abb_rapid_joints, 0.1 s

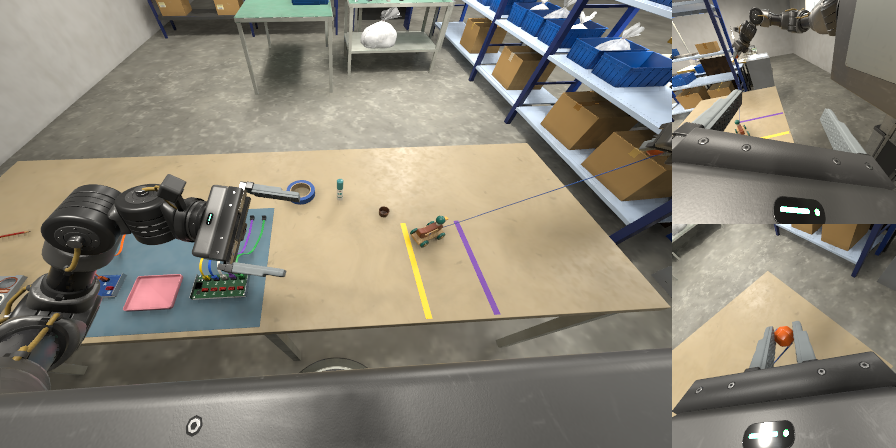R joints 63 88 -49 91 -57 -28 -66, 530 -747 379, 66 -43 -62, -55 -83 0, 24. L joints 33 38 -20 138 -56 21 -124, 334 62 402, -18 -98 -7, -92 19 -35, 110. Torso joints 822. Base. Head -3 54. Camera 123 -4 708, 59 -3 -81, -6 -100 0
T_ROB_R: MoveAbsJ [62.6,88.2,-49.2,90.9,-57.2,-27.9,-66.1], vmax, fine, tool0;
T_ROB_R: g_MoveTo 24.4;
T_ROB_L: MoveAbsJ [33.5,37.9,-20.3,138.0,-55.5,21.2,-123.6], vmax, fine, tool0;
T_ROB_L: g_MoveTo 110.0;
Set_torso [822.1];
Set_base [0.0,0.0,0.0];
Set_head [-3.4,53.8];

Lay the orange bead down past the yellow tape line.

T_ROB_R: MoveAbsJ [60.0,88.0,-50.8,83.9,-51.0,-27.5,-69.4], vmax, fine, tool0;
T_ROB_R: g_MoveTo 0.4;
T_ROB_L: MoveAbsJ [33.5,37.8,-20.3,138.0,-55.5,21.2,-123.6], vmax, fine, tool0;
